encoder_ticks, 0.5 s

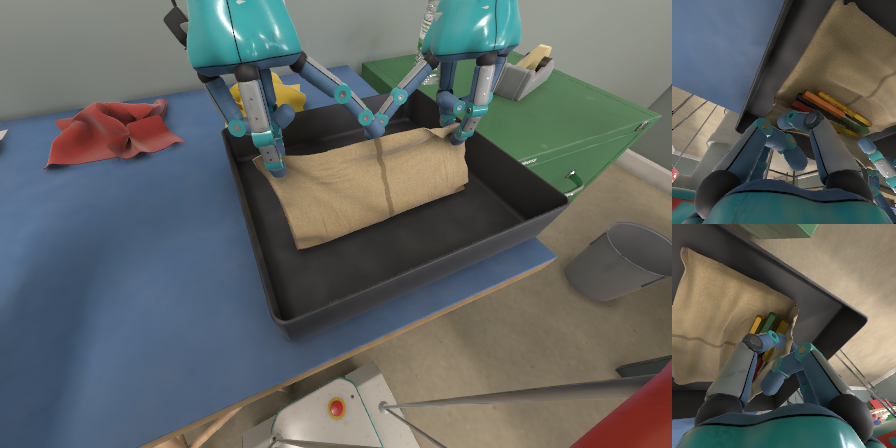R joints 52 64 -61 118 88 -92 -98, 328 -275 86, -27 0 -96, -91 32 26, 0, tips 0 -5 121, -17 0 79, 0 8 123, -98 0 107. L joints 74 4 -66 75 -96 96 64, 351 -70 100, -26 1 -96, 92 -31 -25, 0, tips 0 0 117, -17 0 79, 0 -12 124, -97 0 107. Torso joints 467. Base. Head -26 52. Camera 144 -33 253, 56 -27 -78, -44 -90 0
2641,2772,1352,3390,3054,998,932,0,0,-5,121,-17,0,79,0,8,123,-98,0,107,2893,2099,1293,2898,952,3145,2776,0,0,0,117,-17,0,79,0,-12,124,-97,0,107,467,0,0,2048,1755,2635

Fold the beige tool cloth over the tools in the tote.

2642,2738,1339,3319,3031,1007,903,0,0,-1,118,-17,0,80,0,2,120,-98,0,106,2892,2077,1277,2792,939,3114,2668,0,0,-1,116,-17,0,80,0,-11,124,-98,0,106,467,0,0,2048,1755,2635
